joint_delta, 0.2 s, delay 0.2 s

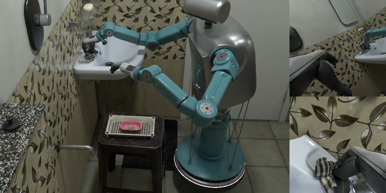R joints 63 28 -13 67 16 -64 17, 740 -417 847, 22 -7 -97, 93 -28 23, 0, tips 14 36 125, 21 49 125, 4 49 125. L joints 72 55 -47 115 74 -41 19, 575 125 988, 25 -51 -82, -70 49 -52, 91, tips 15 6 124, 21 -100 126, 4 -100 126. Torso joints 185. Base. Camera 706 1509 1849, -14 -81 -58, -99 17 1

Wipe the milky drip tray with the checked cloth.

R551432466427441519536501t505537482i497476487m501489494 L500499500499500499500499t500499500i500501500m500500500 B500500500
